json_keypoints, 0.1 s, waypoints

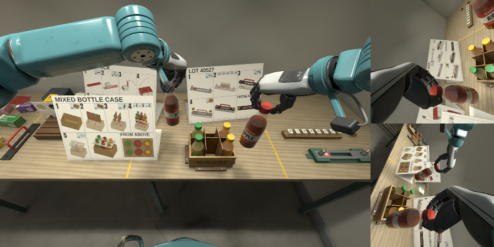R 418 -213 381, 32 -17 -93, 60 80 6, 23, tips 15 24 125, 23 63 125, 6 61 126. L 526 47 374, 28 24 -93, -75 66 -6, 23, tips 15 -25 124, 24 -63 126, 6 -62 126. Base. Head 0 48. Camera 112 0 649, 67 0 -74, 0 -100 0
{"right": {"points": [379.2, -192.3, 492.5, 405.0, -229.7, 379.4, 430.7, -195.6, 382.1], "thumb": [15.0, 24.3, 124.5], "index": [23.4, 63.0, 125.4], "middle": [5.9, 61.2, 125.6]}, "left": {"points": [492.1, 18.8, 485.9, 509.9, 61.1, 373.0, 541.8, 33.0, 375.6], "thumb": [15.5, -25.2, 124.5], "index": [23.8, -63.5, 125.5], "middle": [6.4, -62.1, 125.6]}, "base": [0.0, 0.0, 0.000], "head": [-0.001, 0.832]}

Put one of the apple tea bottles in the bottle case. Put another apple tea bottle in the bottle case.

{"right": {"points": [378.8, -192.3, 493.9, 408.9, -224.0, 381.2, 426.3, -201.0, 383.1], "thumb": [14.1, 38.3, 120.5], "index": [23.4, 57.0, 123.4], "middle": [5.5, 54.5, 122.8]}, "left": {"points": [490.1, -105.3, 488.6, 517.9, -71.1, 376.1, 536.4, -91.6, 377.8], "thumb": [15.9, -40.0, 120.9], "index": [22.6, -56.8, 123.3], "middle": [6.0, -55.3, 122.7]}, "base": [-0.1, 0.1, 0.000], "head": [-0.018, 0.834]}
